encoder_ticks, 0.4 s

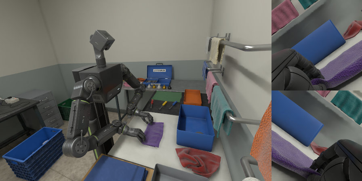R joints 16 48 -85 125 -53 -73 103, 356 -103 823, 54 14 -83, 84 0 55, 4, tips 13 32 104, 18 48 106, 4 49 105, -11 52 102, -24 44 92. L joints 22 40 -93 123 -51 -80 102, 355 63 823, 54 -14 -83, -84 0 -54, 4, tips 13 -32 103, 18 -49 106, 3 -50 106, -10 -53 102, -24 -48 93. Torso joints 757. Base. Camera 618 -715 1447, -38 84 -38, 92 38 -9
2229,2590,1077,3469,1444,1216,3223,4,13,32,104,18,48,106,4,49,105,-11,52,102,-24,44,92,2301,2504,994,3444,1471,1133,3209,4,13,-32,103,18,-49,106,3,-50,106,-10,-53,102,-24,-48,93,757,0,0,2048

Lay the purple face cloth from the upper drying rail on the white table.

2188,2590,1121,3481,1437,1233,3199,45,13,10,105,18,68,105,3,68,105,-11,68,102,-24,68,92,2259,2507,1040,3455,1460,1154,3181,61,13,-2,104,18,-76,105,3,-76,105,-10,-76,102,-23,-77,91,756,0,0,2048
